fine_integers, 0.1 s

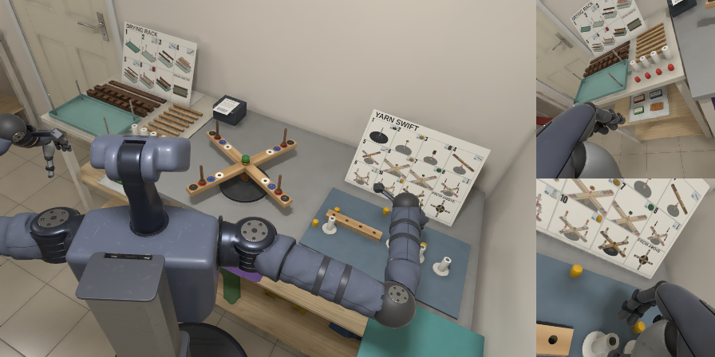R 302 -704 99, 0 0 -100, 64 -77 0, 38, tips 15 21 124, 24 73 126, 6 74 125, -10 41 66, -22 40 59. L 379 372 242, 0 0 -100, -100 0 0, 96, tips 15 12 123, 21 -106 124, 4 -106 125, -13 -107 122, -28 -104 102. Base. Camera -444 -218 1009, 72 -4 -69, 1 -100 7
30150,-70370,9866,-29508,-10674,-60,3760,1508,2083,12441,2364,7333,12555,623,7353,12492,-1004,4051,6620,-2169,3957,5932,37923,37168,24235,22219,-22206,-6,9600,1511,1201,12308,2106,-10566,12423,400,-10620,12530,-1251,-10691,12154,-2811,-10438,10221,0,0,0

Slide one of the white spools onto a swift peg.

29961,-70589,9054,-29532,-10703,-34,3746,1519,2121,12439,2362,7339,12553,621,7360,12488,-1006,4051,6623,-2146,3959,5944,37975,37190,24231,22220,-22211,2,9600,1511,1201,12308,2106,-10566,12423,400,-10620,12530,-1251,-10691,12154,-2811,-10438,10221,1,9,0
